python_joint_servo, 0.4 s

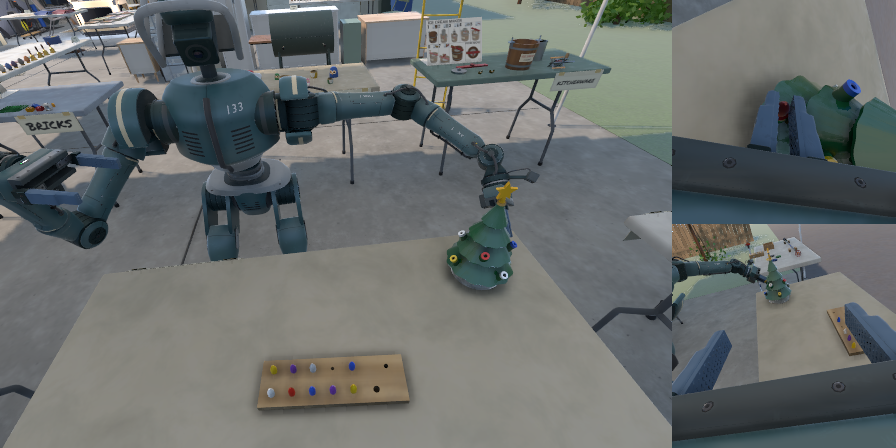R joints 39 29 8 116 -70 88 -25, 400 -155 370, 12 98 -14, 99 -12 3, 110. L joints 100 103 -118 67 -39 38 -16, 379 724 91, 77 2 -64, 48 -67 56, 12. Torso joints 314. Base. Camera 922 237 659, -75 6 -66, 11 99 -4
right.servo_j([0.685, 0.507, 0.135, 2.026, -1.227, 1.538, -0.436])
right.gripper.move(0.110)
left.servo_j([1.753, 1.799, -2.055, 1.169, -0.686, 0.661, -0.281])
left.gripper.move(0.012)
torso.move(0.314)
base.move(0.000, 0.000, 0.000)

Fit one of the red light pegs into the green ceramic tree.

left.servo_j([1.755, 1.796, -2.073, 1.178, -0.669, 0.640, -0.290])
left.gripper.move(0.000)
